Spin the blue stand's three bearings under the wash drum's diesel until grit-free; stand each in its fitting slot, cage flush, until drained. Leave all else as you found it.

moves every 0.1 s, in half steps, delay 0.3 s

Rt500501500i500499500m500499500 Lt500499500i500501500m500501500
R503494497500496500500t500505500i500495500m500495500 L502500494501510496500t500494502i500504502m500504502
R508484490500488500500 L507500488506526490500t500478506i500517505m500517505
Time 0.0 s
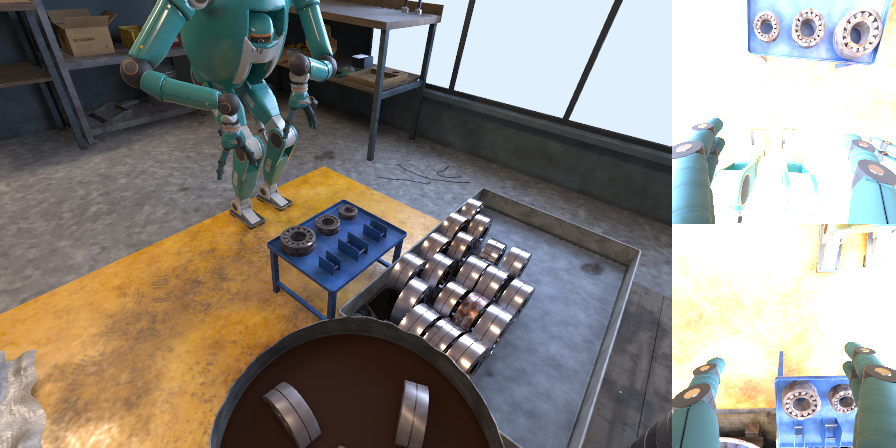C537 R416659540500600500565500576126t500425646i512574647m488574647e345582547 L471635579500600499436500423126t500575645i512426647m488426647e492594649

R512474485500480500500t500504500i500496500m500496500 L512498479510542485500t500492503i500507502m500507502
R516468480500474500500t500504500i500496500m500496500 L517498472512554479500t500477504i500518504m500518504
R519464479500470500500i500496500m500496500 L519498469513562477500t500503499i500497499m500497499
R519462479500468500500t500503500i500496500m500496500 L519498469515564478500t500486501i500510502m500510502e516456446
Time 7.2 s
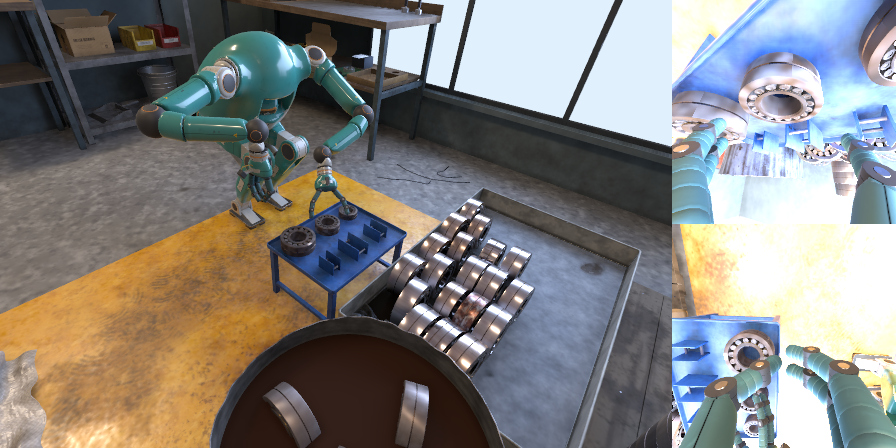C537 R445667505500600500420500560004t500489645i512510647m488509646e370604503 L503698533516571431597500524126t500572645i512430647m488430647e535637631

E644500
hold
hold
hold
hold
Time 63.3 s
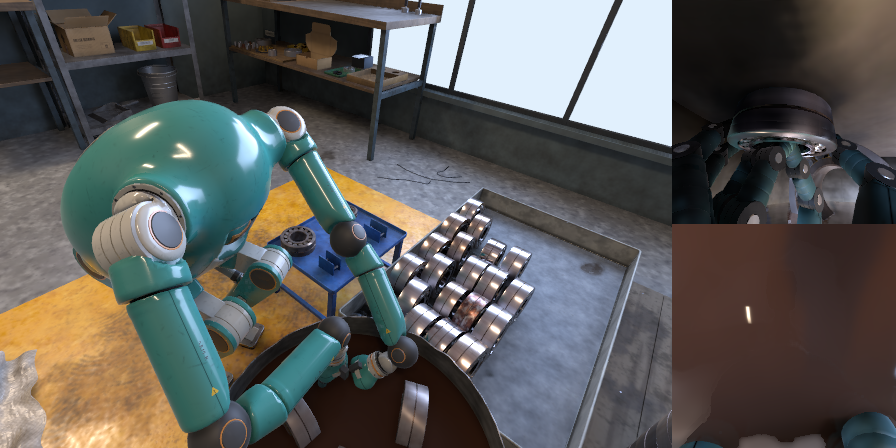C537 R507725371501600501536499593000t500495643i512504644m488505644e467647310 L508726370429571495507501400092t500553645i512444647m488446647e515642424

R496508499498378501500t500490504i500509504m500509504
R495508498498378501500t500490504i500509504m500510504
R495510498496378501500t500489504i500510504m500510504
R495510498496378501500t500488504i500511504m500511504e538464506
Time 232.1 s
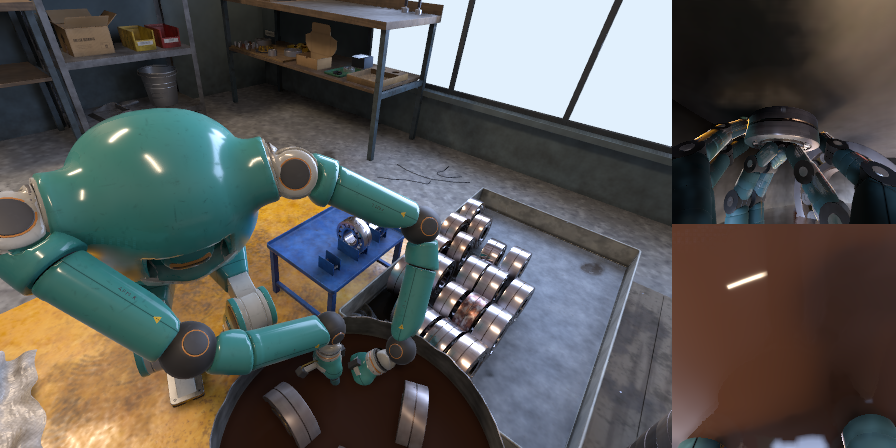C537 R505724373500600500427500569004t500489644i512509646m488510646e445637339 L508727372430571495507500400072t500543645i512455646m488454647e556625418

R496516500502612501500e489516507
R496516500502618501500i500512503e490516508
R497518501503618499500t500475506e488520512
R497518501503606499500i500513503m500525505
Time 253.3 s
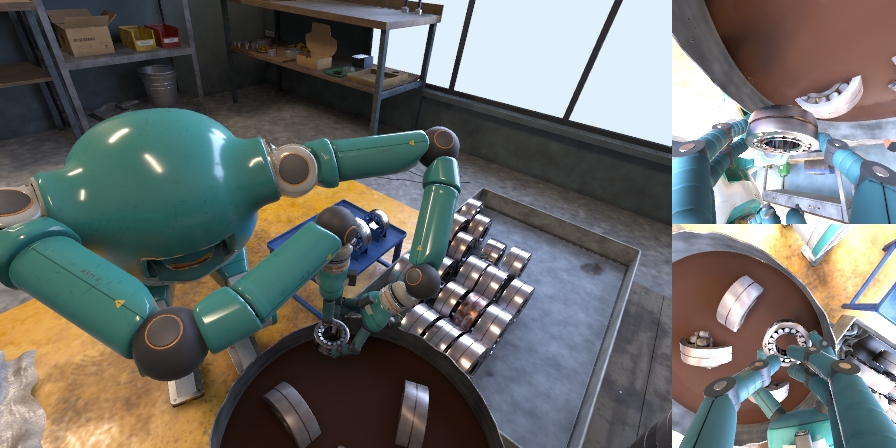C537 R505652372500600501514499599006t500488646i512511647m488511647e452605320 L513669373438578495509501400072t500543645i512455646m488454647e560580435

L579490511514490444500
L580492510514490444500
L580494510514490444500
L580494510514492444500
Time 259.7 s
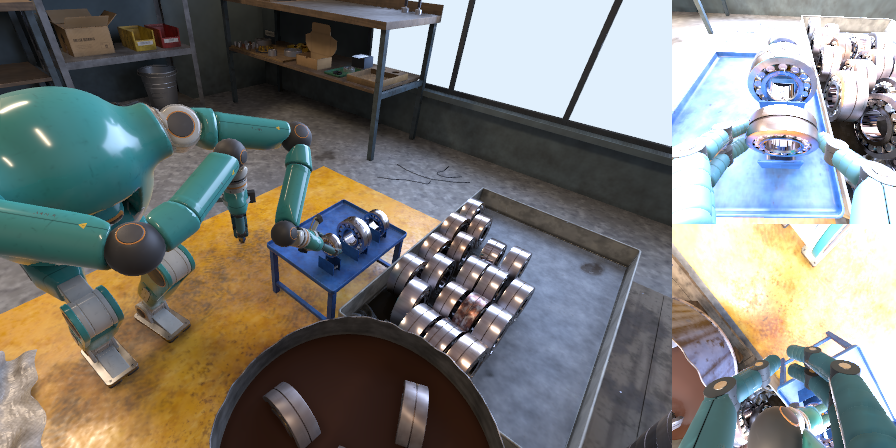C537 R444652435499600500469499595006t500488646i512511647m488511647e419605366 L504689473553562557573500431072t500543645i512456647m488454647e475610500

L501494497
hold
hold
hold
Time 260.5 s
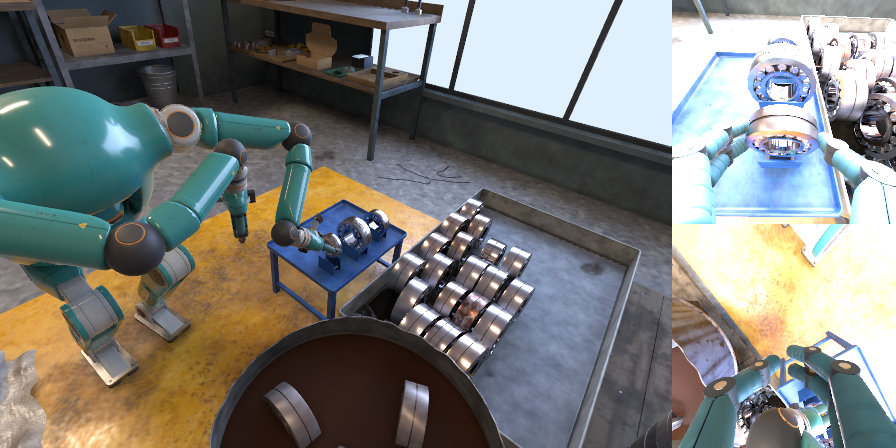C537 R444652435499600500469499595006t500488646i512511647m488511647e419605366 L504689472553562557573500431072t500543645i512456647m488454647e475610500

L500522500
L500526500
L497530499
L499530498e501516487
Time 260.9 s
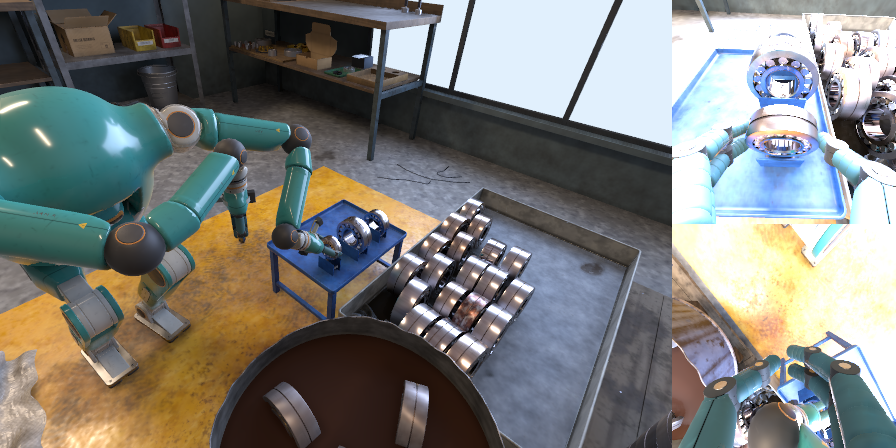C537 R444652435499600500469499595006t500488646i512511647m488511647e419605366 L504693472553562558574500433072t500543645i512456647m488454647e475613499

L499528498
L499524498
L497518499
L499510498
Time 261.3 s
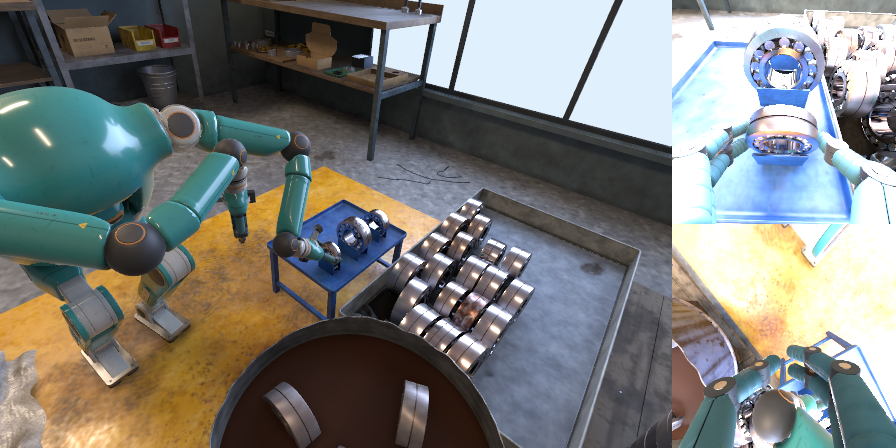C537 R444652435499600500469499595006t500488646i512511647m488511647e419605366 L504700473553562558574501433072t500543645i512456647m488454647e475617496

hold
hold
hold
hold
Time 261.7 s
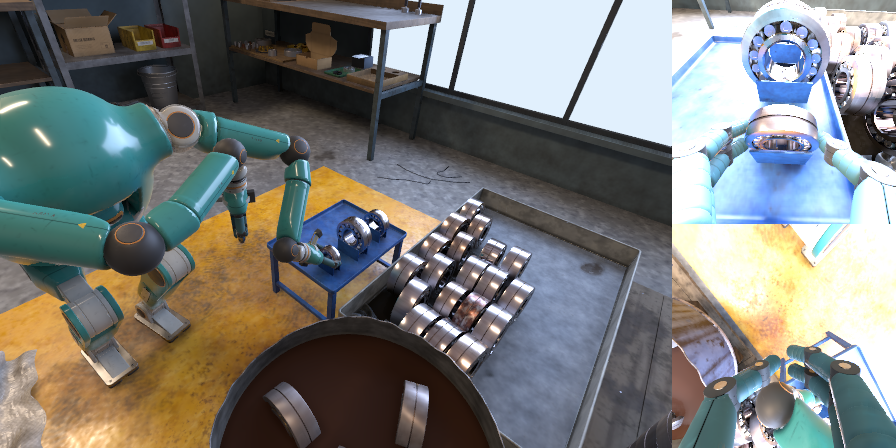C537 R444652435499600500469499595006t500488646i512511647m488511647e419605366 L504702473553561559574501433072t500543645i512455646m488454647e475619496

hold
L500498500500500500500
hold
hold
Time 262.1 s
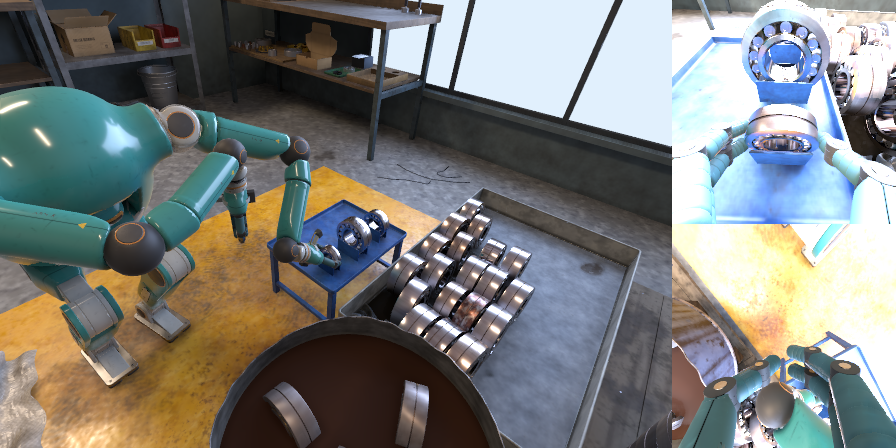C537 R444652435499600500469499595006t500488646i512511647m488511647e419605366 L504702473553561559574501433072t500543645i512455646m488454647e475619496

hold
L500498500
hold
hold
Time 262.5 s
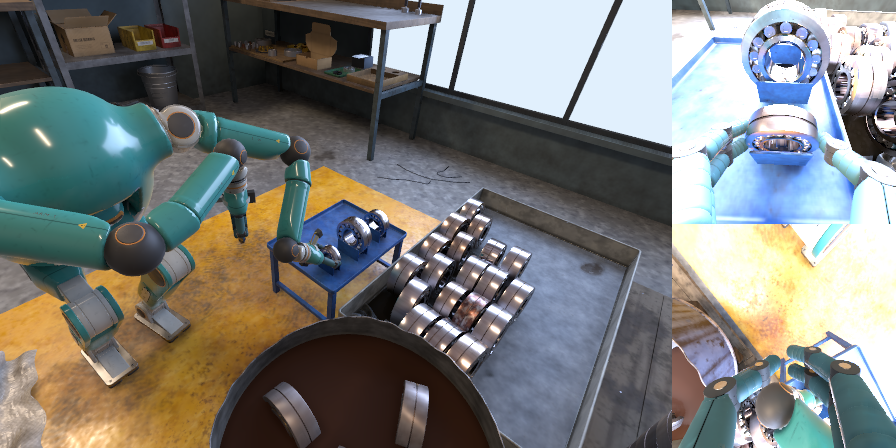C537 R444652435499600500469499595006t500488646i512511647m488511647e419605365 L504702473553561559574501433072t500543645i512456647m488454647e475619496

hold
hold
L500500500t500475496i500521498m500521498
Lt500499500i500500501m500500501
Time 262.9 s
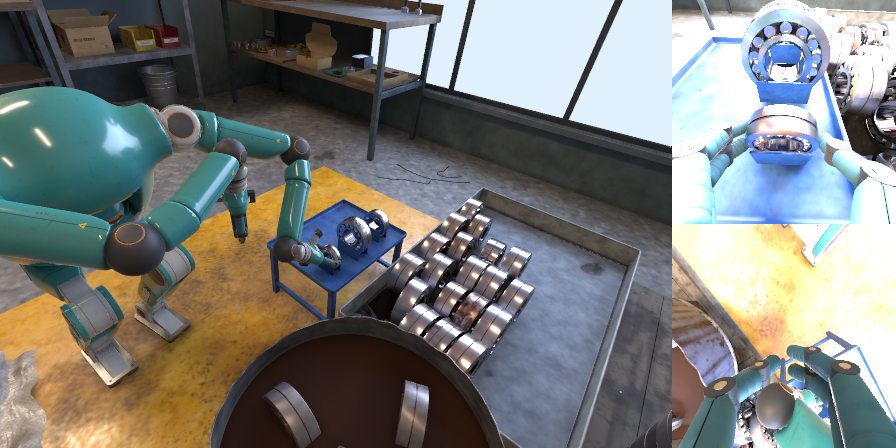C537 R444652435499600500469499595006t500488646i512511647m488511647e419605365 L504702473553561559574501433072t500543645i512456647m488454647e475619496

Lt500501500i500499500m500499500
Lt500503500i500498500m500498500
Lt500503500i500497500m500497500
Lt500508500i500494500m500494500
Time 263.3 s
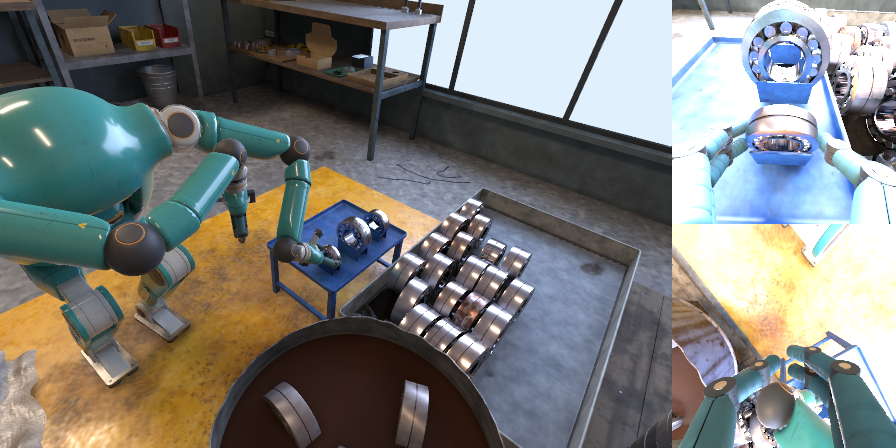C537 R444652435499600500469499595006t500488646i512511647m488511647e419605366 L504702473553561559574501433075t500544645i512454647m488452647e475619496

Lm500494500
Li500497499m500498499
Lt500502500m500501499
hold
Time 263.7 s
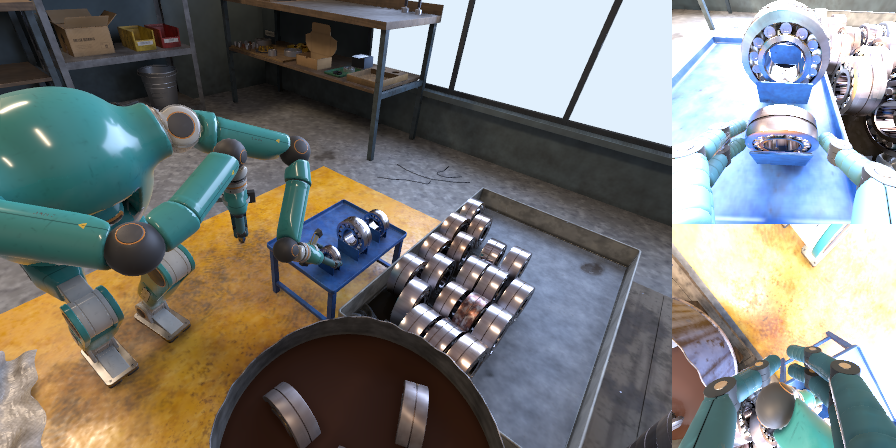C537 R444652435499600500469499595006t500488646i512511647m488511647e419605366 L504702473553561559574501433087t500551645i512449647m488447647e475619496

L496498493498500501500m500501500
L488492482
L478480471497502499500
L473466467
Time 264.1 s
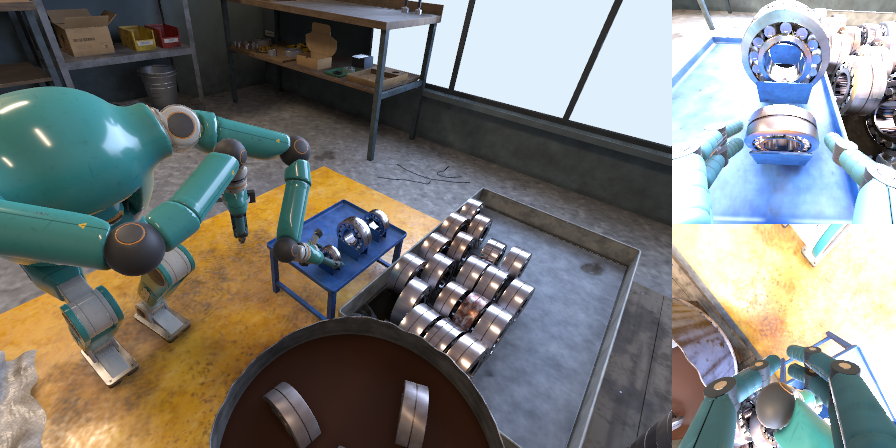C537 R444652435499600500469499595006t500488646i512511647m488511647e419605366 L504702473553562559574501433089t500553645i512448646m488448646e475619496

L473450470500500500500e511482488
L476438475e518466483
L481430479e520452484
L486422483e516448492
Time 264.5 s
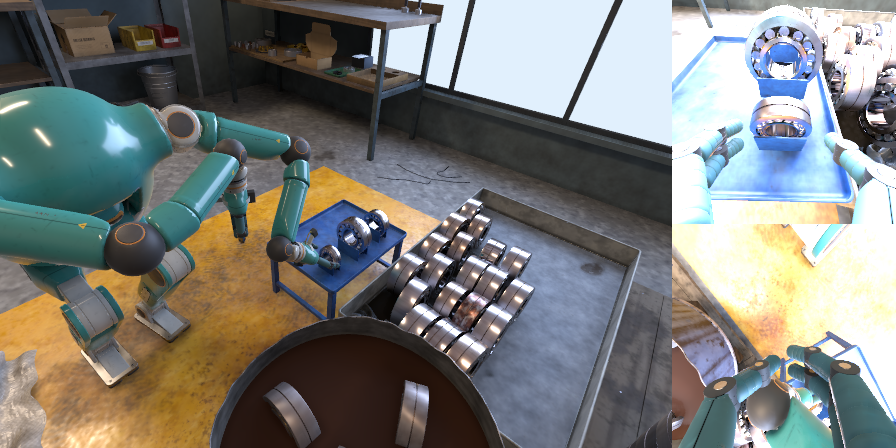C537 R444652435499600500469499595006t500488646i512511647m488511647e419605366 L498695466553562557574500432089t500553645i512448646m488448646e476617494

L489426488e511450495
L493440493e508460497
L496462498e504476499
L499486498
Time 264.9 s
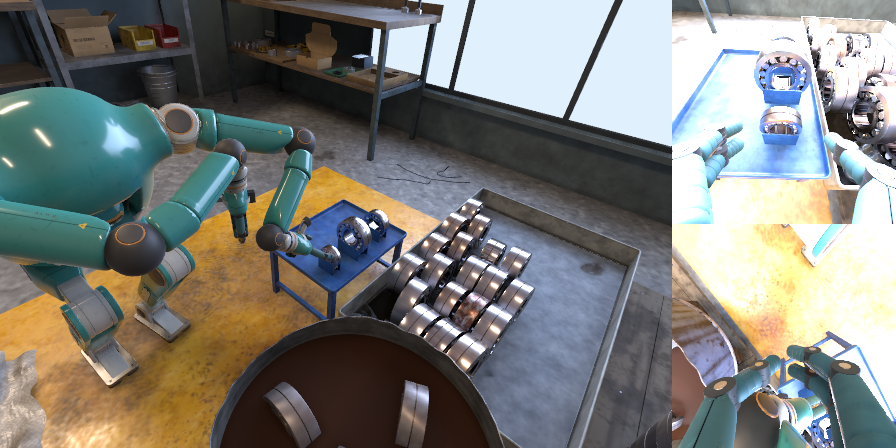C537 R444652435499600500469499595006t500488646i512511647m488511647e419605366 L495681462553562557573500432089t500553645i512448646m488448646e479606492

L500498500
hold
hold
hold
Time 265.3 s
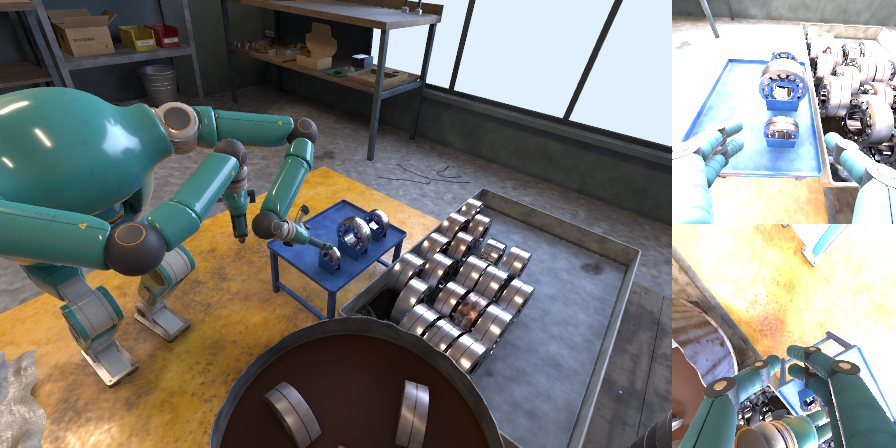C537 R444652435499600500469499595006t500488646i512511647m488511647e419605366 L494674462553562558574500432089t500553645i512448646m488448646e480603492

hold
L500502500
hold
hold
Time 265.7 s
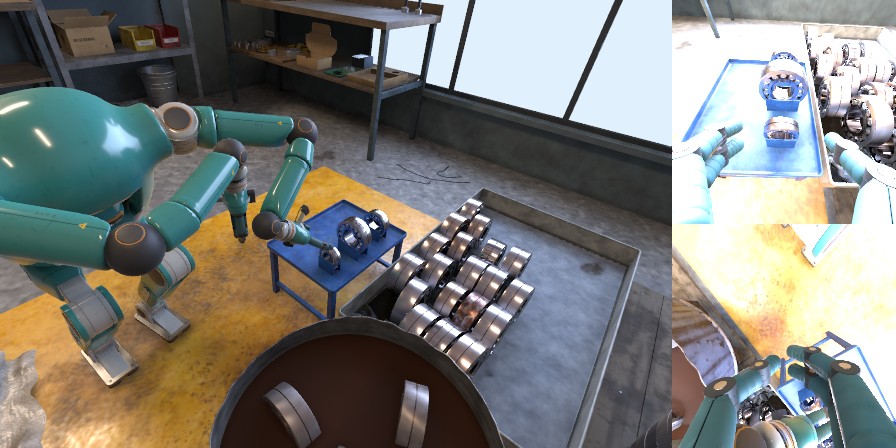C537 R444652435499600500469499595006t500488646i512511647m488511647e419605366 L494674462553562558574500432089t500553645i512448646m488448646e480603492

hold
hold
hold
hold
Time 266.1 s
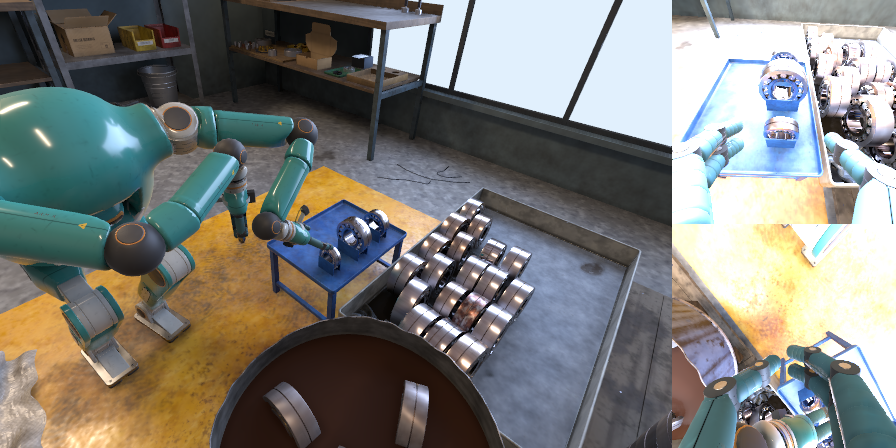C537 R444652435499600500469499595006t500488646i512511647m488511647e419605366 L494674462553562558574500432089t500553645i512448646m488448646e480603492

hold
hold
hold
hold
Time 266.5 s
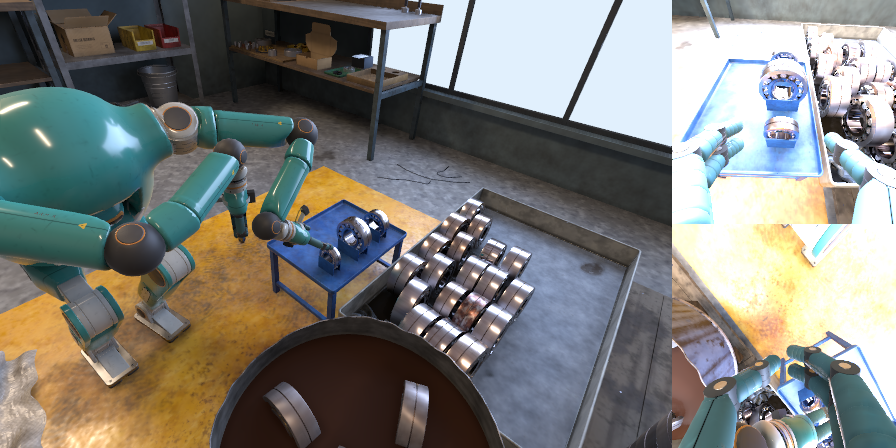C537 R444652435499600500469499595006t500488646i512511647m488511647e419605365 L494674462553562558574500432089t500553645i512448646m488448646e480603492

hold
hold
hold
hold
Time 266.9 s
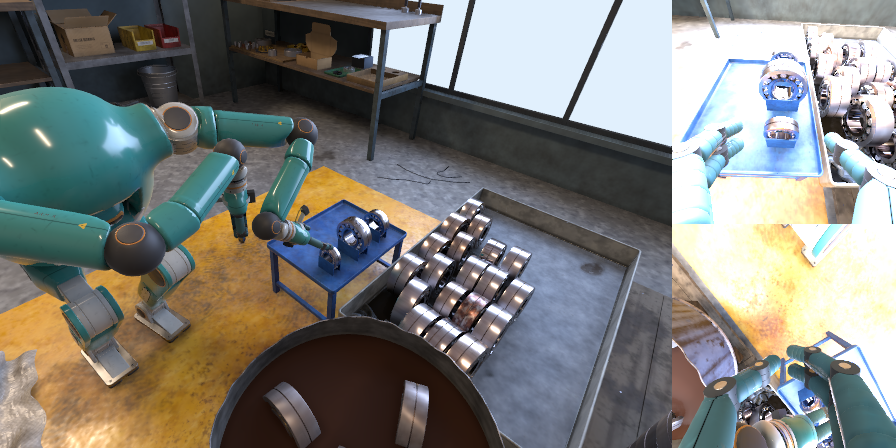C537 R444652435499600500469499595006t500488646i512511647m488511647e419605365 L494674462553562558574500432089t500553645i512448646m488448646e480603492

hold
hold
hold
hold
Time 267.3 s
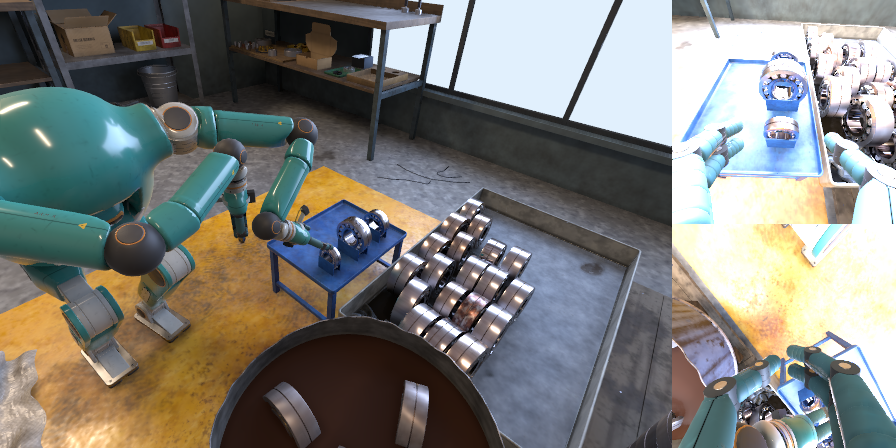C537 R444652435499600500469499595006t500488646i512511647m488511647e419605366 L494674462553562558574500432089t500553645i512448646m488448646e480603492

hold
hold
hold
hold
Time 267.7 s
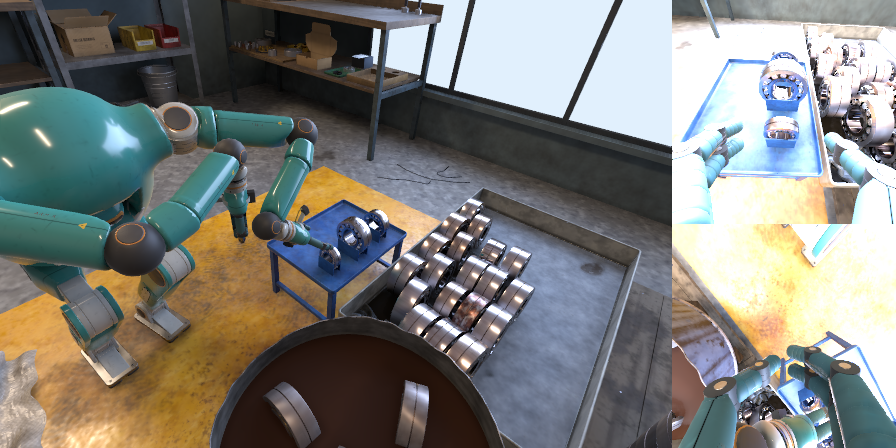C537 R444652435499600500469499595006t500488646i512511647m488511647e419605366 L494674462553562558574500432089t500553645i512448646m488448646e480603492

hold
hold
hold
hold
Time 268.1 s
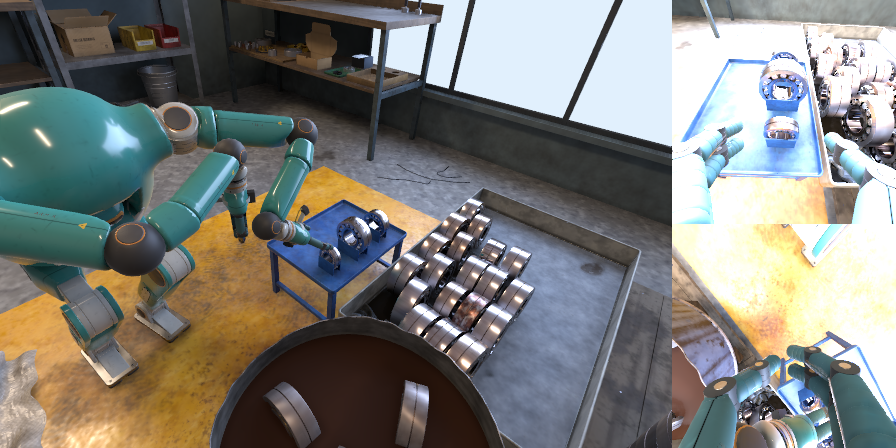C537 R444652435499600500469499595006t500488646i512511647m488511647e419605366 L494674462553562558574500432089t500553645i512448646m488448646e480603492

hold
hold
hold
hold
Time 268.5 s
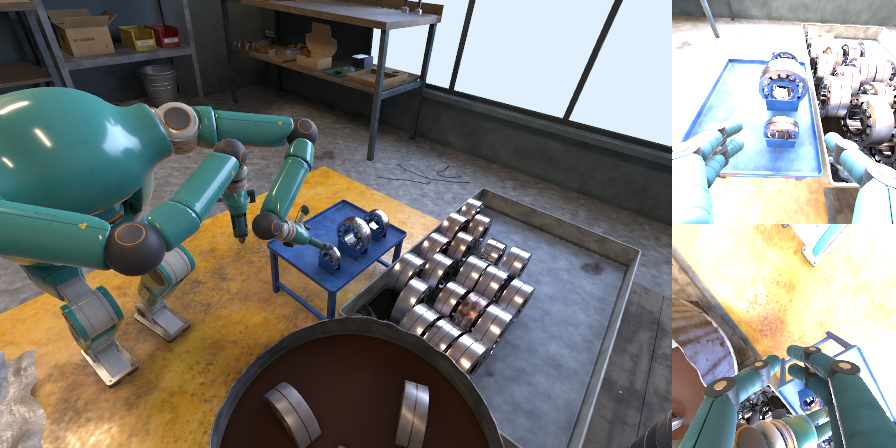C537 R444652435499600500469499595006t500488646i512511647m488511647e419605366 L494674462553562558574500432089t500553645i512448646m488448646e480603492

hold
hold
hold
hold
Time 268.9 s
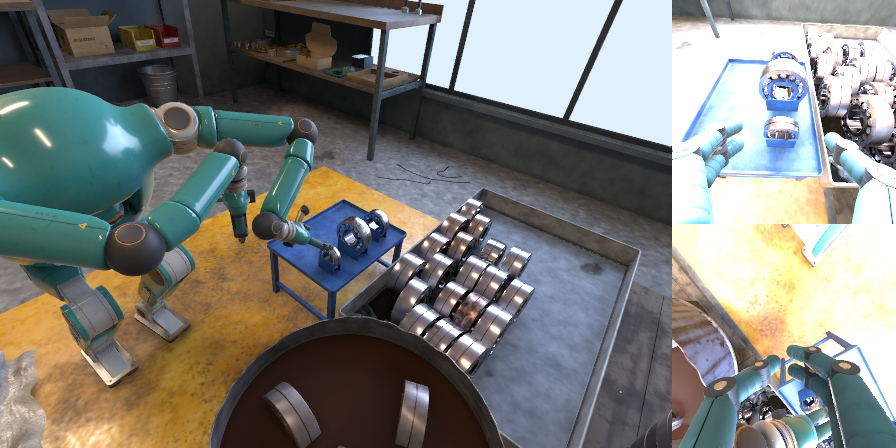C537 R444652435499600500469499595006t500488646i512511647m488511647e419605366 L494674462553562558574500432089t500553645i512448646m488448646e480603492

hold
hold
hold
hold
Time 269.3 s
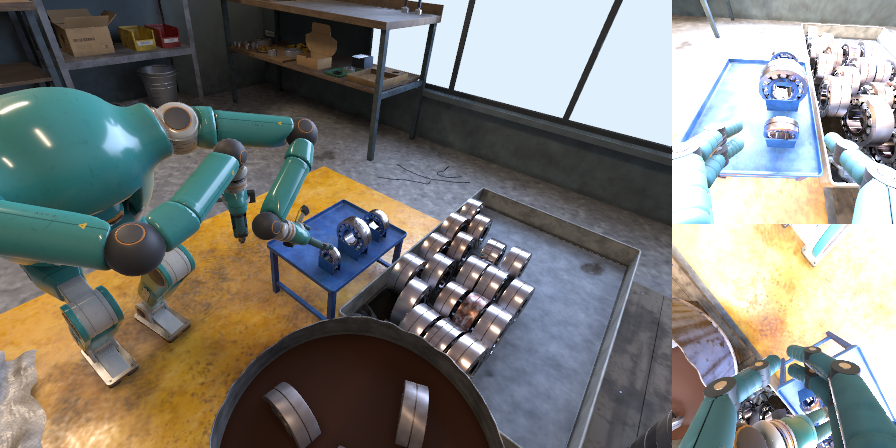C537 R444652435499600500469499595006t500488646i512511647m488511647e419605366 L494674462553562558574500432089t500553645i512448646m488448646e480603492

hold
hold
hold
hold
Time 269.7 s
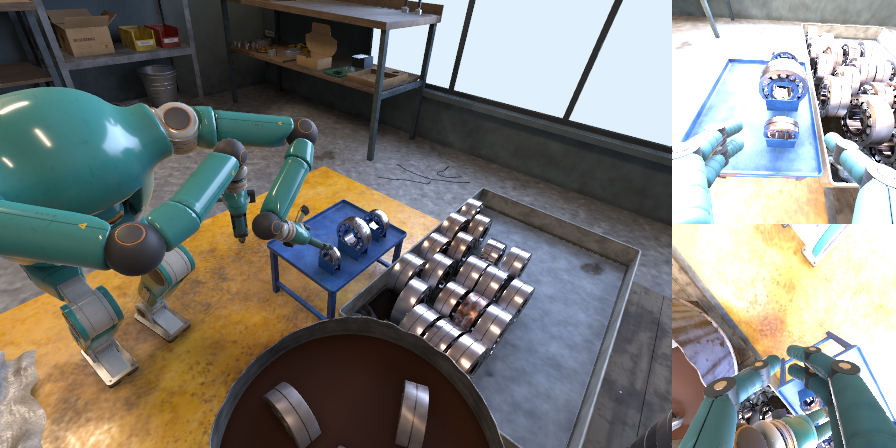C537 R444652435499600500469499595006t500488646i512511647m488511647e419605366 L494674462553562558574500432089t500553645i512448646m488448646e480603492

hold
hold
hold
hold
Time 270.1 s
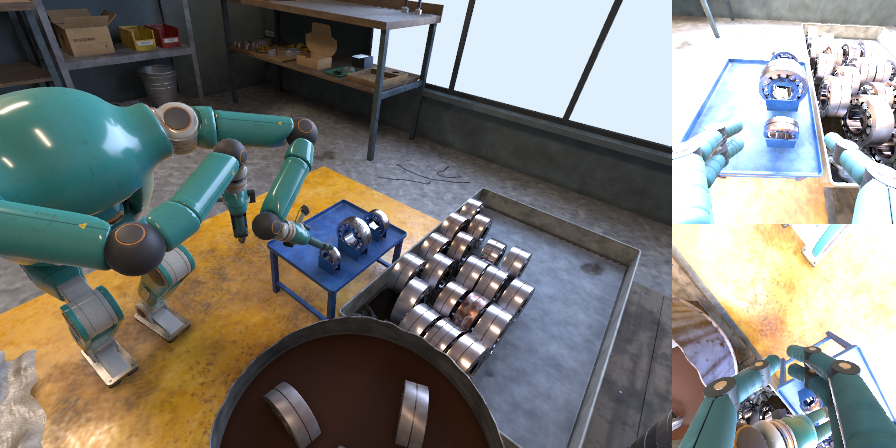C537 R444652435499600500469499595006t500488646i512511647m488511647e419605366 L494674462553562558574500432089t500553645i512448646m488448646e480603492

hold
hold
hold
hold
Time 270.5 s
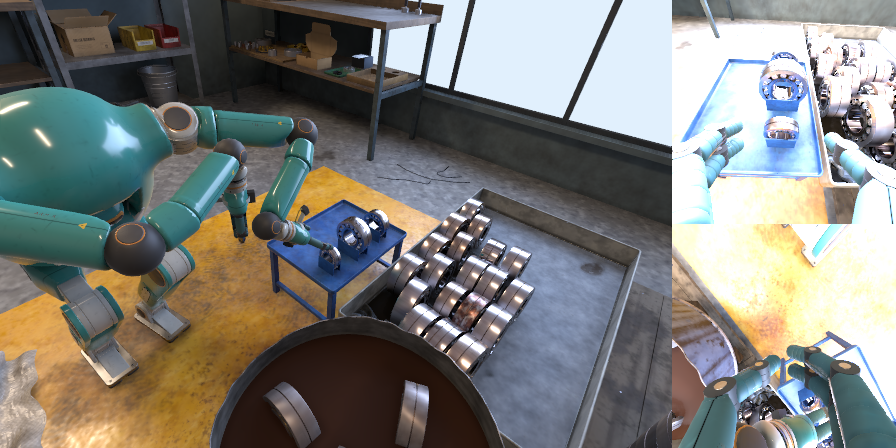C537 R444652435499600500469499595006t500488646i512511647m488511647e419605366 L494674462553562558574500432089t500553645i512448646m488448646e480603492

hold
hold
hold
hold
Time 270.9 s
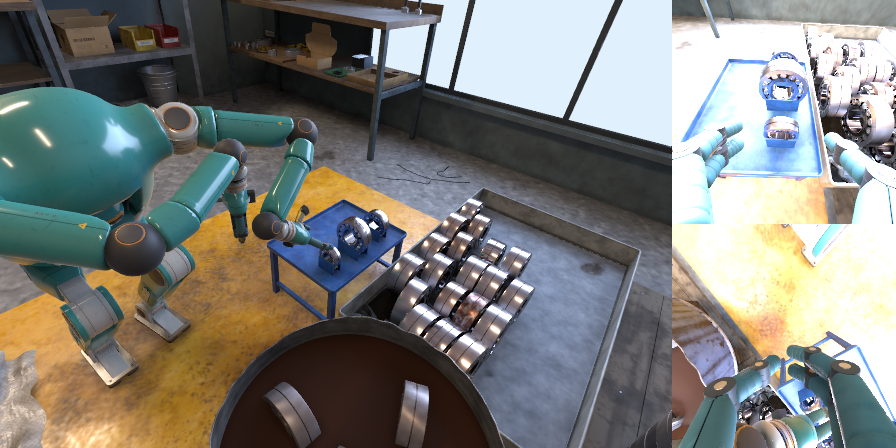C537 R444652435499600500469499595006t500488646i512511647m488511647e419605366 L494674462553562558574500432089t500553645i512448646m488448646e480603492

hold
hold
hold
hold
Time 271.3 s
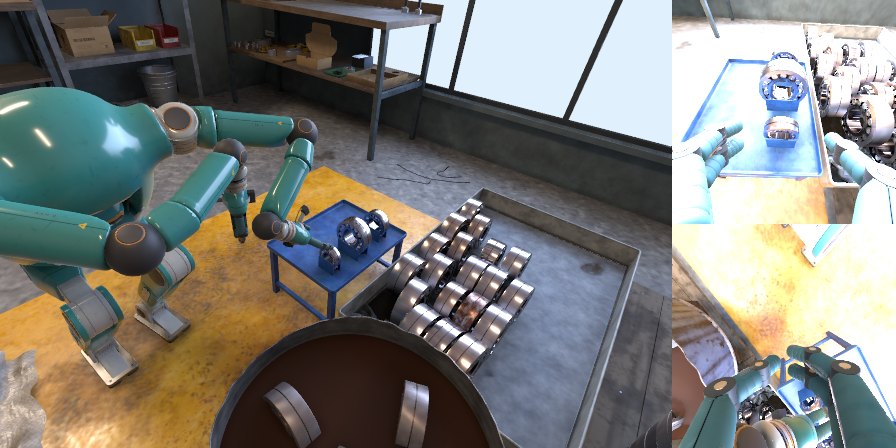C537 R444652435499600500469499595006t500488646i512511647m488511647e419605366 L494674462553562558574500432089t500553645i512448646m488448646e480603492

hold
hold
hold
hold
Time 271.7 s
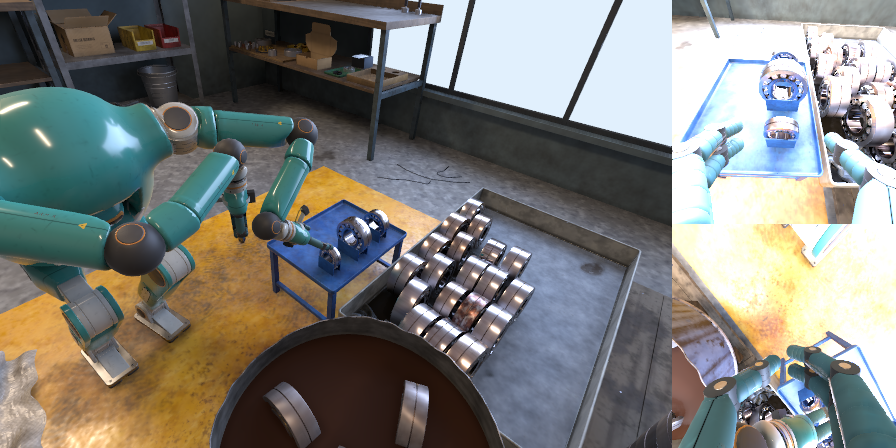C537 R444652435499600500469499595006t500488646i512511647m488511647e419605366 L494674462553562558574500432089t500553645i512448646m488448646e480603492

hold
hold
hold
hold
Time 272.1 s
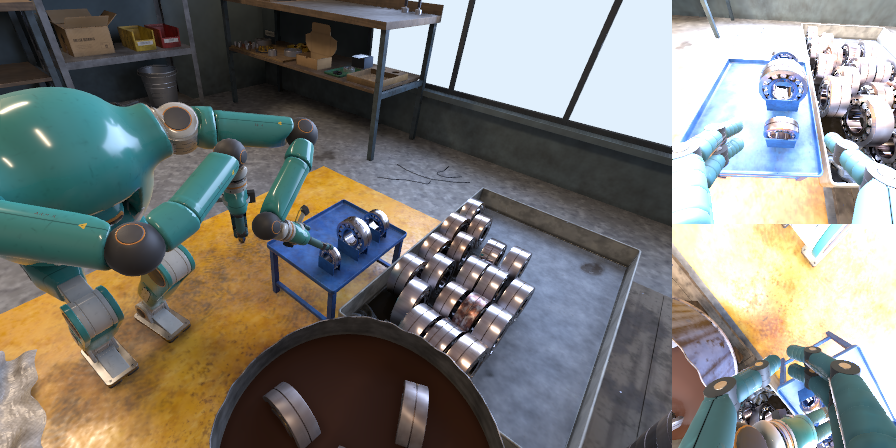C537 R444652435499600500469499595006t500488646i512511647m488511647e419605366 L494674462553562558574500432089t500553645i512448646m488448646e480603492

hold
hold
hold
hold
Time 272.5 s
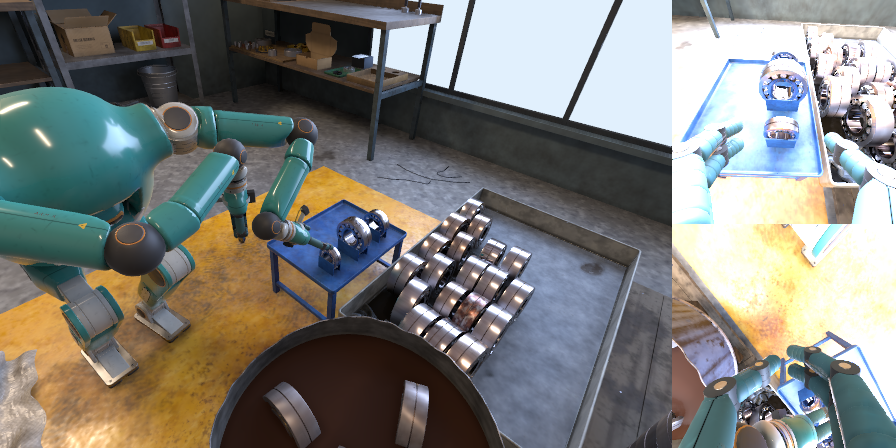C537 R444652435499600500469499595006t500488646i512511647m488511647e419605366 L494674462553562558574500432089t500553645i512448646m488448646e480603492

hold
hold
hold
hold
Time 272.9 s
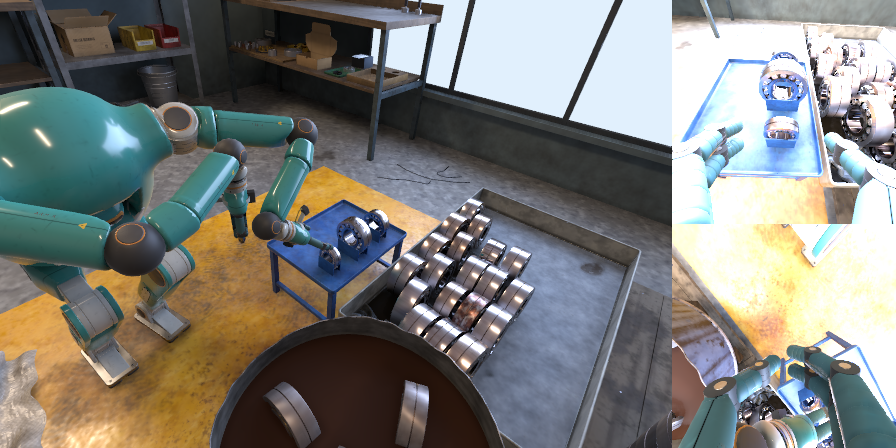C537 R444652435499600500469499595006t500488646i512511647m488511647e419605366 L494674462553562558574500432089t500553645i512448646m488448646e480603492

hold
hold
hold
hold
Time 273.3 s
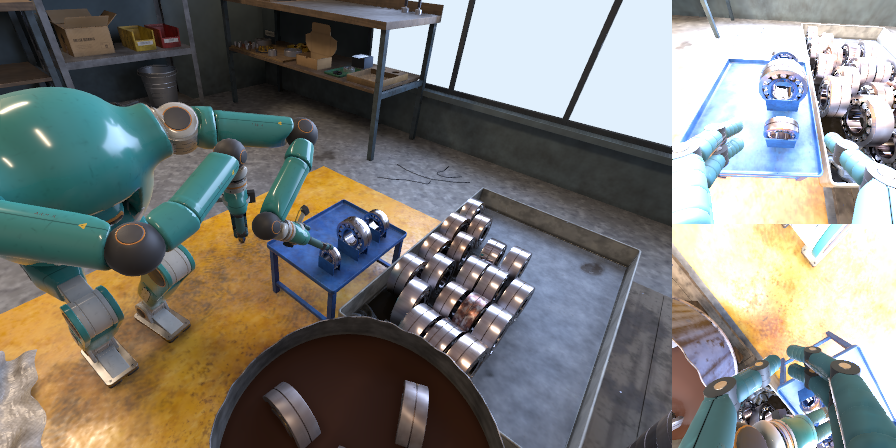C537 R444652435499600500469499595006t500488646i512511647m488511647e419605366 L494674462553562558574500432089t500553645i512448646m488448646e480603492

hold
hold
hold
hold
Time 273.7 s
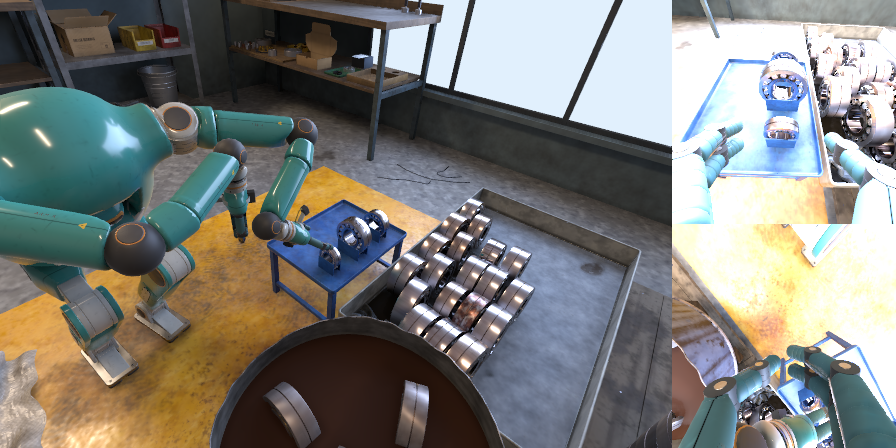C537 R444652435499600500469499595006t500488646i512511647m488511647e419605366 L494674462553562558574500432089t500553645i512448646m488448646e480603492

hold
hold
hold
hold
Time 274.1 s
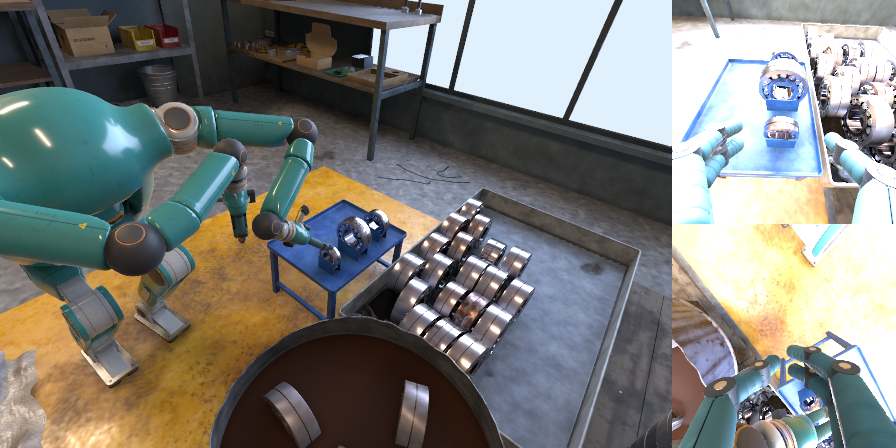C537 R444652435499600500469499595006t500488646i512511647m488511647e419605366 L494674462553562558574500432089t500553645i512448646m488448646e480603492

hold
hold
hold
hold
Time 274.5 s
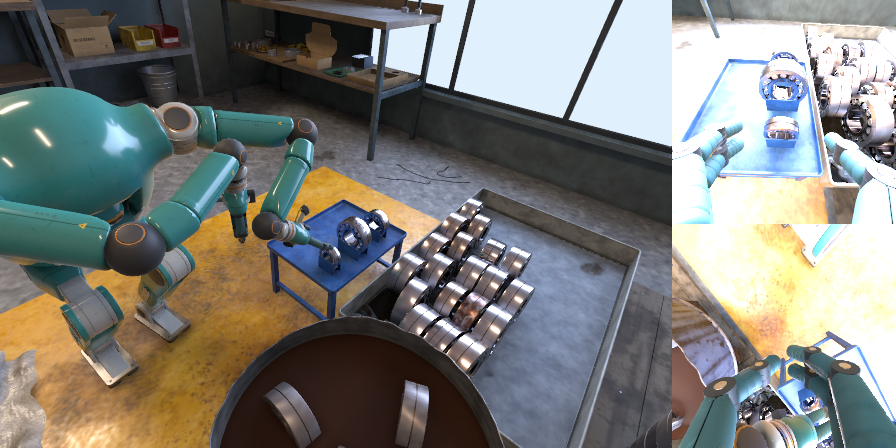C537 R444652435499600500469499595006t500488646i512511647m488511647e419605366 L494674462553562558574500432089t500553645i512448646m488448646e480603492

hold
hold
hold
hold
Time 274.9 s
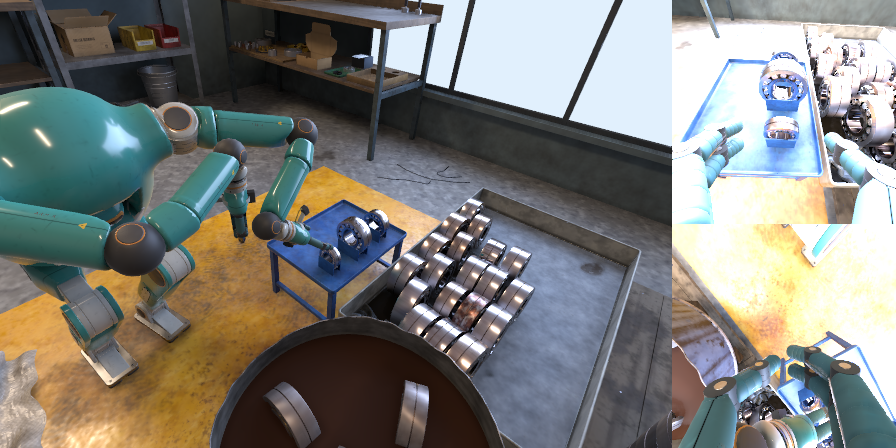C537 R444652435499600500469499595006t500488646i512511647m488511647e419605366 L494674462553562558574500432089t500553645i512448646m488448646e480603492

hold
hold
hold
hold
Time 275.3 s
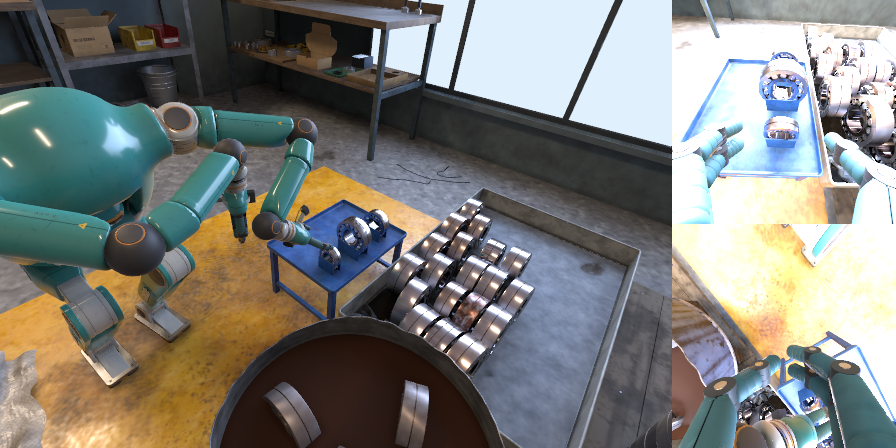C537 R444652435499600500469499595006t500488646i512511647m488511647e419605366 L494674462553562558574500432089t500553645i512448646m488448646e480603492

hold
hold
hold
hold
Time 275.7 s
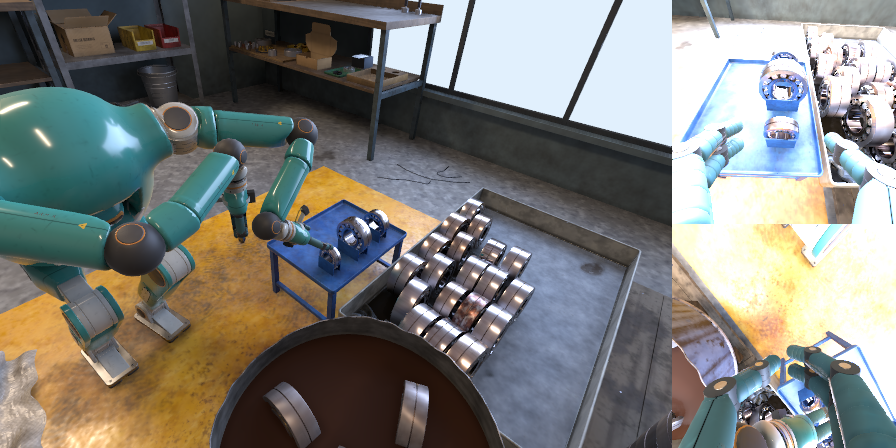C537 R444652435499600500469499595006t500488646i512511647m488511647e419605366 L494674462553562558574500432089t500553645i512448646m488448646e480603492

hold
hold
hold
hold
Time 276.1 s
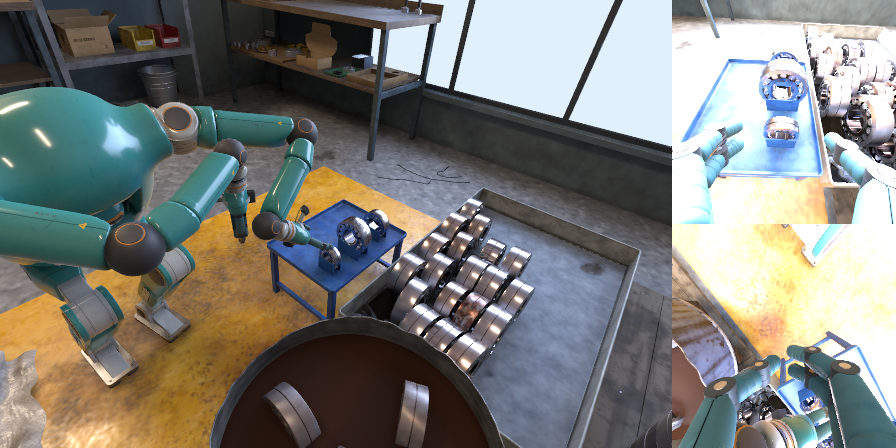C537 R444652435499600500469499595006t500488646i512511647m488511647e419605366 L494674462553562558574500432089t500553645i512448646m488448646e480603492

hold
hold
hold
hold
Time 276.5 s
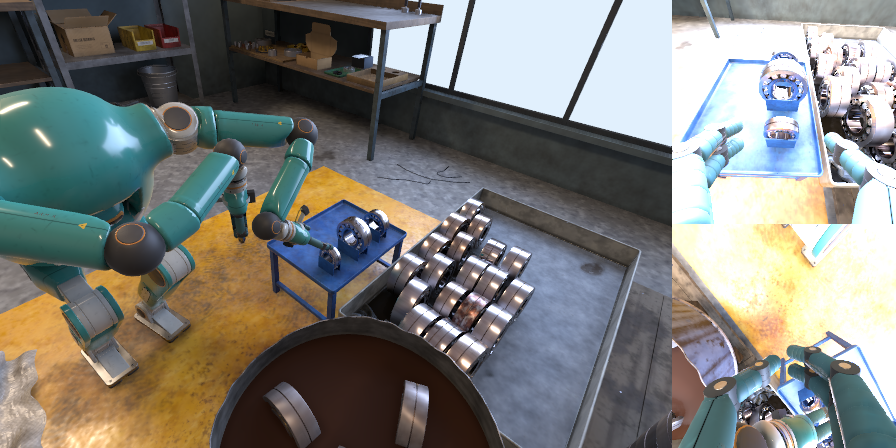C537 R444652435499600500469499595006t500488646i512511647m488511647e419605366 L494674462553562558574500432089t500553645i512448646m488448646e480603492

hold
hold
hold
hold
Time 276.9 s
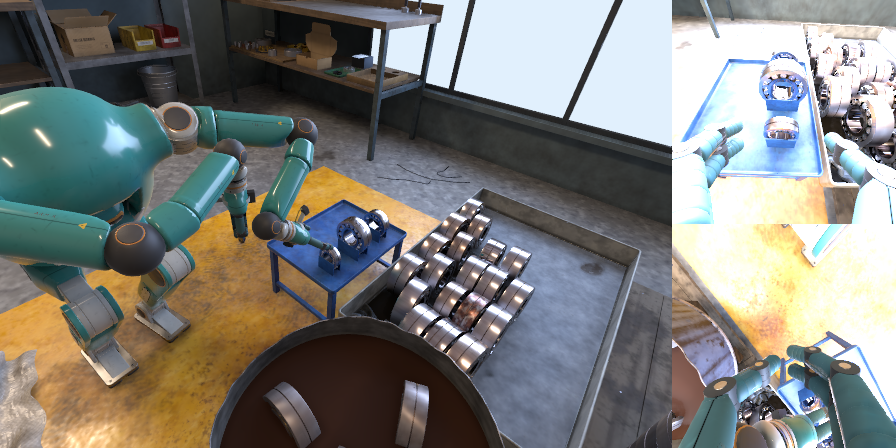C537 R444652435499600500469499595006t500488646i512511647m488511647e419605366 L494674462553562558574500432089t500553645i512448646m488448646e480603492

hold
hold
hold
hold
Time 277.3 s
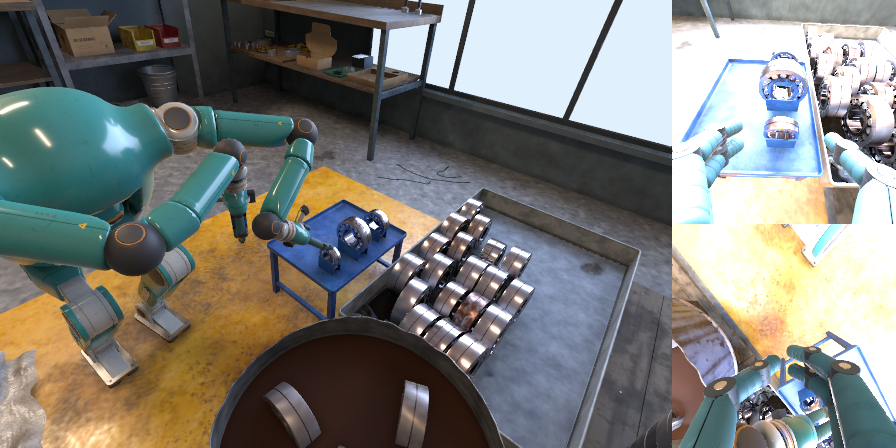C537 R444652435499600500469499595006t500488646i512511647m488511647e419605366 L494674462553562558574500432089t500553645i512448646m488448646e480603492

hold
hold
hold
hold
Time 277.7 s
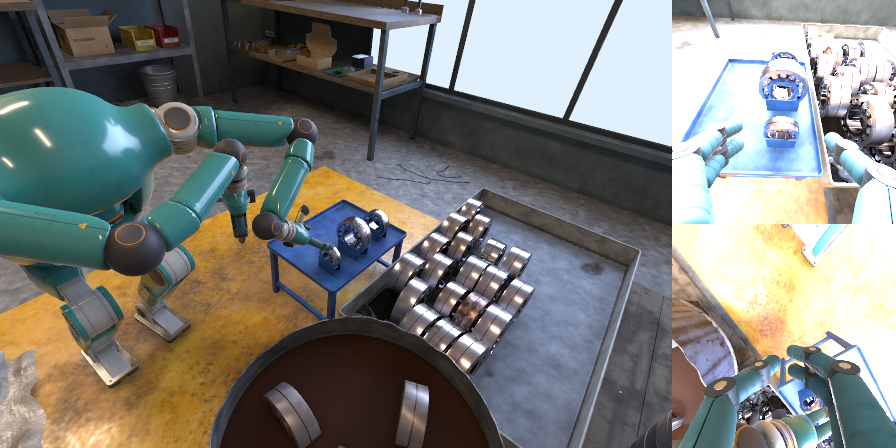C537 R444652435499600500469499595006t500488646i512511647m488511647e419605366 L494674462553562558574500432089t500553645i512448646m488448646e480603492

hold
hold
hold
hold
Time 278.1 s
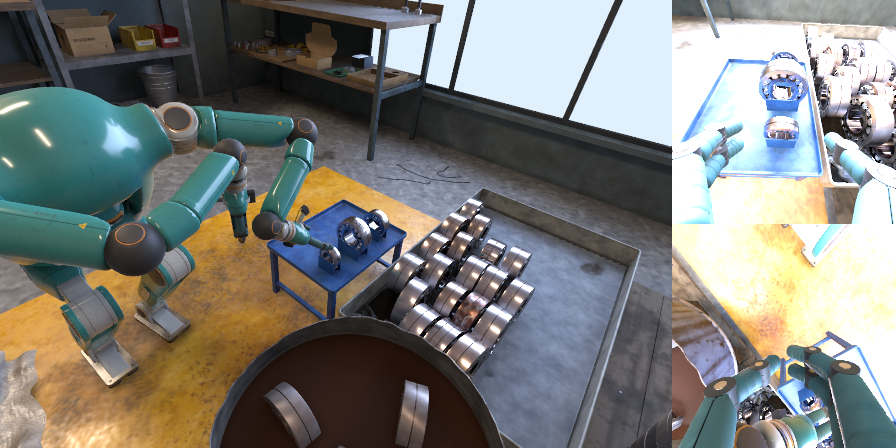C537 R444652435499600500469499595006t500488646i512511647m488511647e419605366 L494674462553562558574500432089t500553645i512448646m488448646e480603492

hold
hold
hold
hold
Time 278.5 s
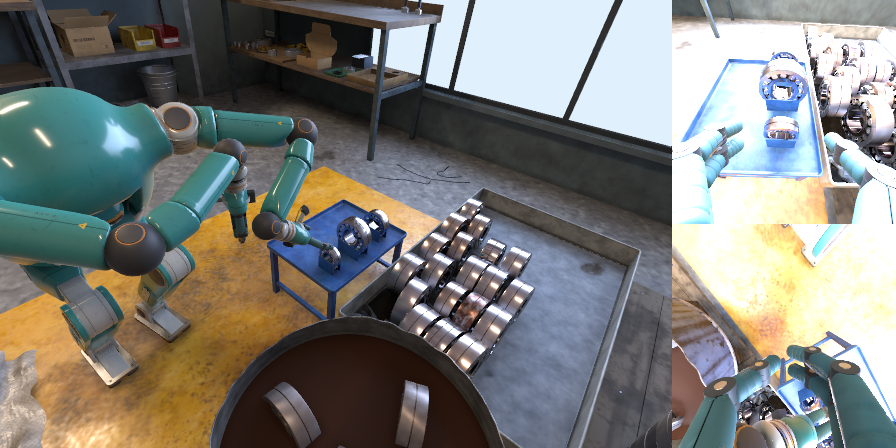C537 R444652435499600500469499595006t500488646i512511647m488511647e419605366 L494674462553562558574500432089t500553645i512448646m488448646e480603492

hold
hold
hold
hold
